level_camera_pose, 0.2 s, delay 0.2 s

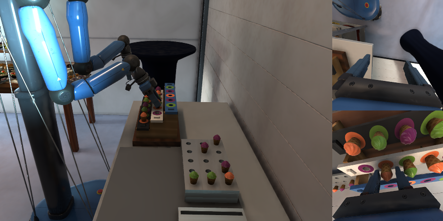R -34 474 1070, 52 85 -1, 1 0 100, 43. L -227 490 1536, 15 99 0, 2 -1 100, 94. Base. Camera 638, 1 44 90, 100 -1 0
R492618517552585499501500600043 L443623634515599500502499600094 B500500500

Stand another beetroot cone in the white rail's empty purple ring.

R493608516552585500501500600043
